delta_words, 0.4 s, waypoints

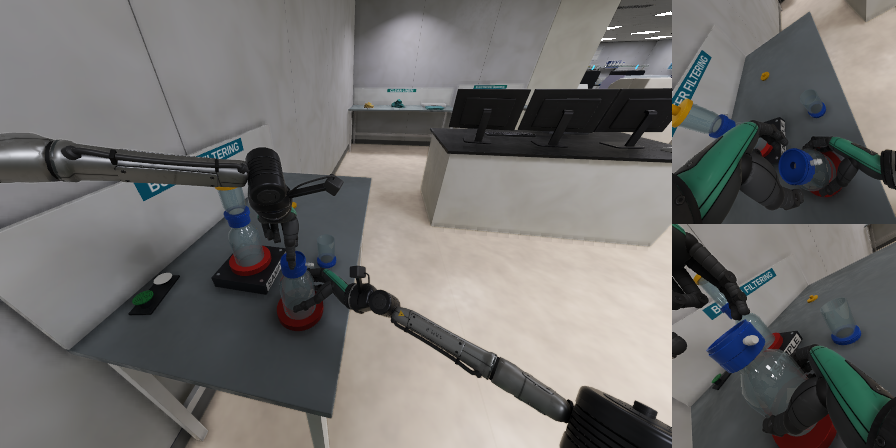R -101 460 382, -93 34 -13, -14 0 99, 78, tips 15 0 125, 21 93 125, 4 94 125, -12 95 121, -27 89 109. L -103 325 382, 2 99 -13, 20 -13 -97, 67, tips 15 -6 125, 24 -87 125, 6 -88 125, -10 -40 66, -22 -39 59. Base. Camera 533, -1 55 83, 100 1 0

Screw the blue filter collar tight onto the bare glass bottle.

R right 0 tipaway 0 close 15t500531499i500484500m500491500r501496500l500502500 L left 1 away 1 ccw 49 open 1t500501500m500501500l500500500 B500500500
